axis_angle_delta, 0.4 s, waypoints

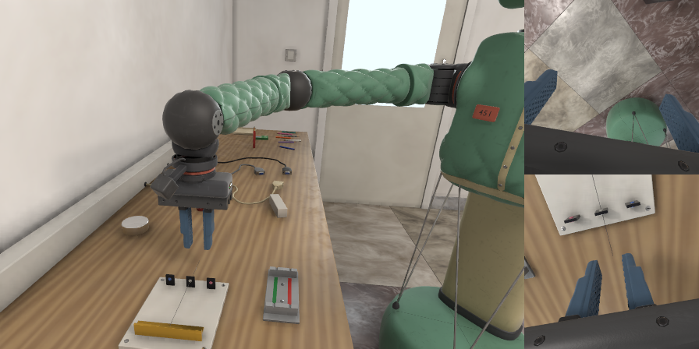R 1015 -70 66, 0 0 -100, 79 -61 0, 24. L 803 410 195, 0 0 -100, 0 -100 0, 110. Camera 1184 386 365, -51 -79 -34, -85 53 3

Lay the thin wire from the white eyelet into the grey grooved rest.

right position: 0.2 0.1 -4.5; rotation: 0.80 -0.59 -0.09 0.4; gripper: 1.9
left position: 0.0 0.0 0.0; rotation: 0.71 -0.69 0.17 0.1
